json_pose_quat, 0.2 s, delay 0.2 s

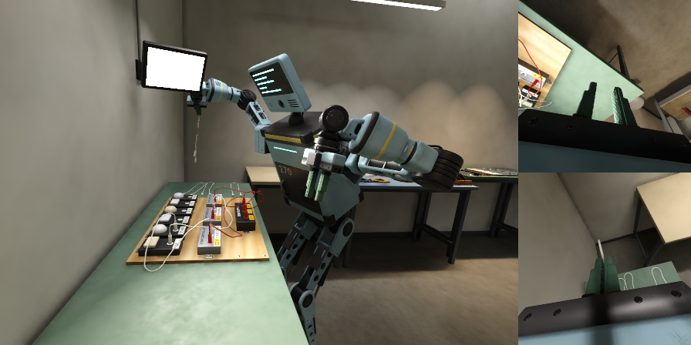R 339 -670 455, -33 -68 -66, -90 44 -1, 2. L 367 419 244, 21 1 -98, -3 100 0, 27. Base. Camera 849 909 443, -51 -83 -21, -86 51 5
{"right": {"position": [0.339, -0.670, 0.455], "rotation": [0.348, 0.480, -0.774, 0.222], "gripper": 0.002}, "left": {"position": [0.367, 0.419, 0.244], "rotation": [0.103, -0.013, 0.995, 0.002], "gripper": 0.027}, "base": [0.000, 0.000, 0.000]}

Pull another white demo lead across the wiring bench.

{"right": {"position": [0.339, -0.672, 0.459], "rotation": [0.349, 0.480, -0.774, 0.223], "gripper": 0.000}, "left": {"position": [0.367, 0.418, 0.244]}}
